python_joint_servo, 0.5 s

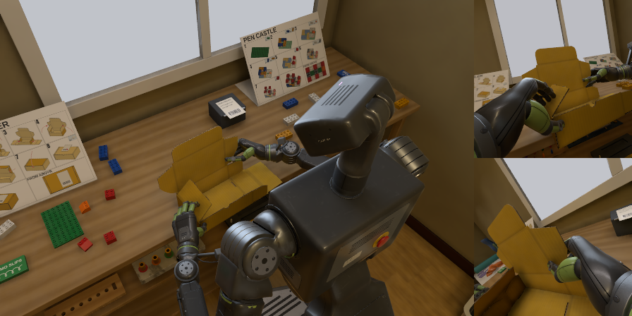R joints 17 23 -30 87 108 -28 -11, 506 -14 100, 1 96 -26, 97 6 24, 0, tips 19 50 119, 21 62 125, 5 59 125, -12 56 122, -28 58 109. L joints -31 31 -1 121 113 -14 -63, 369 177 83, 53 -60 -60, -74 2 -67, 51, tips 15 -13 125, 21 -80 125, 4 -79 125, -12 -74 122, -27 -77 109. Torso joints 406. Base. Camera -264 448 1082, 57 -37 -73, -55 -84 0
right.servo_j([0.292, 0.401, -0.529, 1.521, 1.884, -0.484, -0.197])
right.gripper.move(0.000)
right.move_thumb(0.019, 0.050, 0.119)
right.move_index(0.021, 0.062, 0.125)
right.move_middle(0.005, 0.059, 0.125)
right.move_ring(-0.012, 0.056, 0.122)
right.move_little(-0.028, 0.058, 0.109)
left.servo_j([-0.548, 0.538, -0.015, 2.119, 1.977, -0.237, -1.098])
left.gripper.move(0.051)
left.move_thumb(0.015, -0.013, 0.125)
left.move_index(0.021, -0.080, 0.125)
left.move_middle(0.004, -0.079, 0.125)
left.move_ring(-0.012, -0.074, 0.122)
left.move_little(-0.027, -0.077, 0.109)
torso.move(0.406)
base.move(0.000, 0.000, 0.000)

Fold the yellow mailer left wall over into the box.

right.servo_j([0.300, 0.384, -0.557, 1.509, 1.860, -0.464, -0.182])
right.move_thumb(0.009, 0.068, 0.108)
right.move_index(0.020, 0.034, 0.111)
right.move_middle(0.006, 0.054, 0.123)
right.move_ring(-0.012, 0.057, 0.122)
left.servo_j([-0.553, 0.530, 0.027, 2.102, 2.003, -0.281, -1.111])
left.gripper.move(0.049)
left.move_thumb(0.015, -0.015, 0.125)
left.move_index(0.020, -0.079, 0.125)
left.move_ring(-0.012, -0.075, 0.122)
left.move_little(-0.027, -0.076, 0.109)
torso.move(0.405)
base.move(0.000, -0.013, 0.000)
